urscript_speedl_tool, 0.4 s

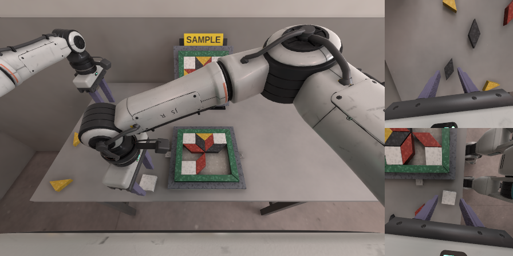R -143 447 147, 0 100 0, -13 0 -99, 69. L -365 447 469, 0 100 0, 0 0 -100, 55. Base. Head 0 53. Camera 495, 0 79 61, 100 0 0

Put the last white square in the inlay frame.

speedl(in_tool([-0.005, 0.001, 0.032, 0.00, 0.00, -0.01]), a=5) # right
rq_move(118) # right
speedl(in_tool([0.000, 0.000, 0.000, 0.00, 0.00, 0.00]), a=5) # left
rq_move(145) # left
set_base([0.000, 0.000, 0.000])
set_head([0.00, 0.00])
